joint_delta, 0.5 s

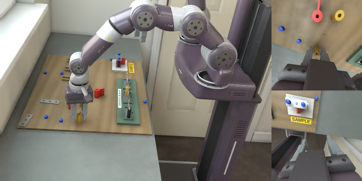R joints 39 16 13 128 1 23 -59, 288 -367 145, 0 1 -100, 34 -94 -1, 68. L joints 3 49 24 67 1 40 -78, 542 211 39, -1 -1 -100, -96 -26 1, 29. Torso joints 707. Base. Camera 448 1184 759, -9 -85 -52, -99 5 11

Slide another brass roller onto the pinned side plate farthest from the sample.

R500500500500500500499500 L500476496513500515500471 B500500500
